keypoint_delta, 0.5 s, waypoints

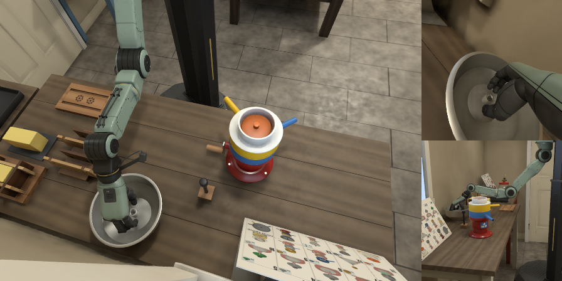R -306 802 167, 0 100 -2, 3 -2 -100, 43, tips 19 25 148, 31 87 150, 9 88 150, -13 48 79. Base. Camera 847, -6 88 46, 100 6 0

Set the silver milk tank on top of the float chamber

R500511500499499495499499504t500502500i500499500m500499500r500501500
